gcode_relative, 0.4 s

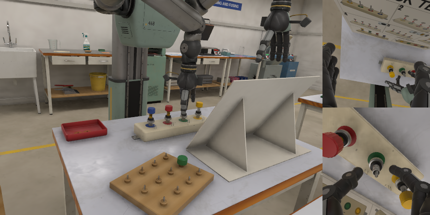R 410 -79 88, 1 1 -100, -60 80 0, 44, tips 0 -32 145, 23 104 128, 0 30 147, -23 104 128. L 621 94 312, 0 0 -100, 0 -100 0, 126, tips 0 76 145, 23 -74 147, 0 -74 147, -23 -74 147. Base. Camera 982 -713 357, -71 63 -30, 65 76 7

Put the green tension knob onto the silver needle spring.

T1 G91 G1 X8.2 Y-11.0 Z43.5 A-0.1 B0.2 C6.3 S43.4
